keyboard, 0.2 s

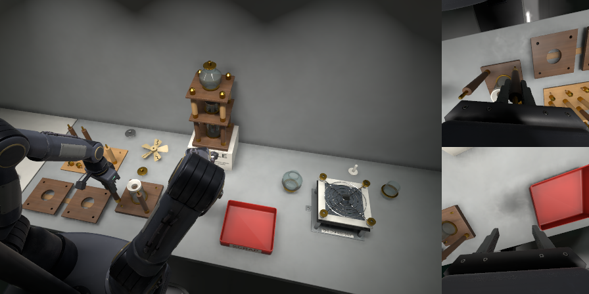R -84 906 531, 0 100 1, 90 0 -43, 72. L -438 921 580, -1 100 0, -89 -1 46, 21. Base. Camera 1887, -2 77 64, 100 2 0

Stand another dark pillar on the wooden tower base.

L> d1 f21 s1 x21
